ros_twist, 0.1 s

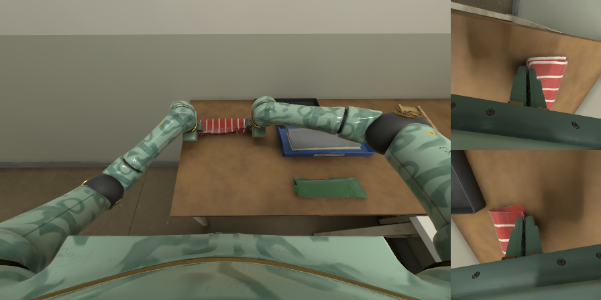R 576 -127 24, 42 -2 -91, -91 -2 -42, 3. L 554 132 23, 42 1 -91, 91 0 42, 2. Base. Head 0 58. Camera 140 0 547, 53 0 -85, 0 -100 0

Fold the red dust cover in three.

right_twist: {linear: {x: 0.003, y: -0.001, z: 0.013}, angular: {x: 0.00, y: 0.05, z: 0.00}}
right_gripper: {position: 0.003}
left_twist: {linear: {x: 0.003, y: 0.000, z: 0.012}, angular: {x: 0.00, y: 0.06, z: 0.00}}
left_gripper: {position: 0.003}
cmd_vel: {linear: {x: 0.000, y: 0.000}, angular: {z: 0.00}}
head: {pan: 0.00, tilt: 0.00}
